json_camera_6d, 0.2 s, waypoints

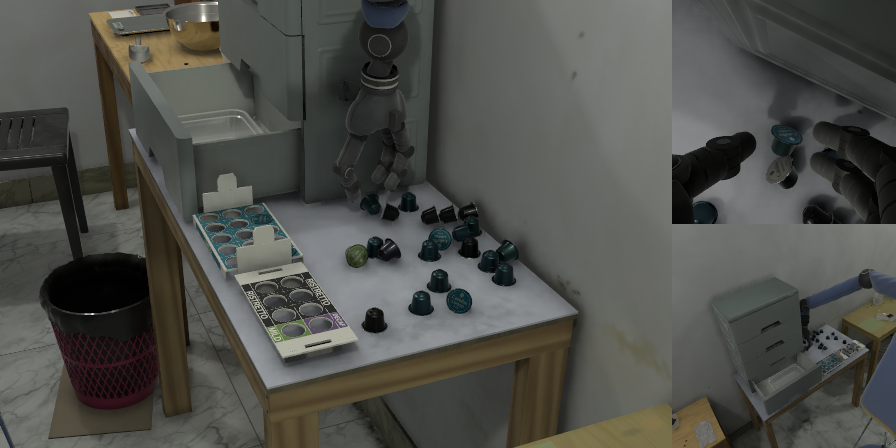R 57 -70 1541, -6 82 57, 73 -35 58, 50, tips 0 -37 176, 15 35 178, -15 36 178. Base. Camera 695, 0 -89 -46
{"arm": {"position": [0.057, -0.070, 1.541], "rotation": [-0.677, -0.452, 0.582, 0.734, -0.351, 0.581], "gripper": 0.050, "thumb": [0.000, -0.037, 0.176], "index": [0.015, 0.035, 0.178], "middle": [-0.015, 0.036, 0.178]}, "base": [0.000, 0.000, 0.000]}

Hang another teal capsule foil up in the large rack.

{"arm": {"position": [0.057, -0.066, 1.544], "rotation": [-0.683, -0.449, 0.576, 0.728, -0.354, 0.587], "gripper": 0.047, "thumb": [0.000, -0.033, 0.176], "index": [0.015, 0.031, 0.178], "middle": [-0.015, 0.031, 0.178]}, "base": [0.000, 0.000, 0.000]}
